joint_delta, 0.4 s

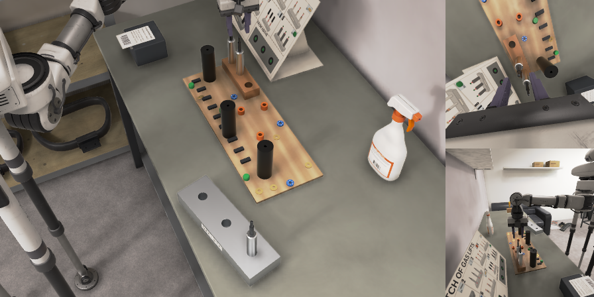R joints -51 100 90 68 81 94 83, 842 175 215, -1 1 -100, -98 20 1, 40. Torso joints 659. Base. Camera 318 -953 1209, 23 58 -78, 91 -42 -4

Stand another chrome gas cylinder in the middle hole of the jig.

R501482512504513481497500 B500500500
